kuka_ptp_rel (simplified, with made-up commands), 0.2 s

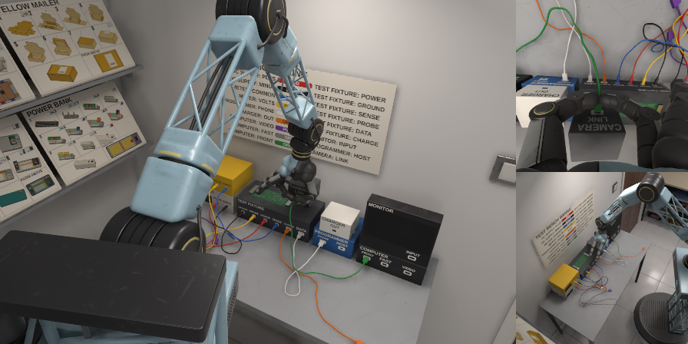R joints 14 46 -7 101 18 35 -104, 710 -201 198, 3 8 -100, 32 94 8, 0, tips 0 -16 159, 30 117 163, 0 5 160, -30 121 160. Torso joints 678. Base. Camera -403 -237 975, 85 12 -52, 15 -99 2

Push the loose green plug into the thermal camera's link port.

PTP_REL {A1 0.00, A2 0.42, A3 0.03, A4 -0.54, A5 -0.04, A6 0.13, A7 0.11}
GRIP(0.4)
